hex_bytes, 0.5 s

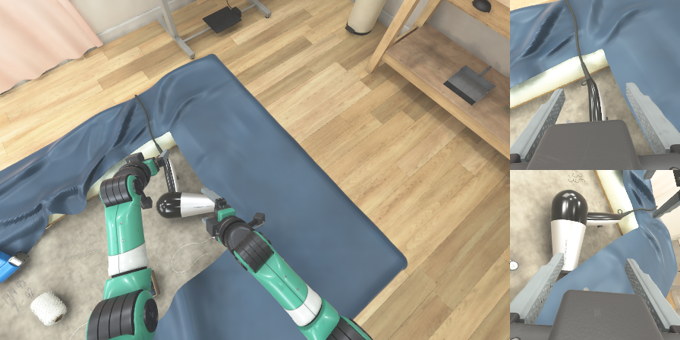R -139 651 143, -56 65 52, 3 -60 80, 80. L -313 642 294, -15 73 66, 96 -5 28, 80. Base. Head -10 69. Camera 854, 0 93 36, 100 0 0

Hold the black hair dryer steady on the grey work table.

6FF6B096B80080080000068B7E5995800800800000800800800800800
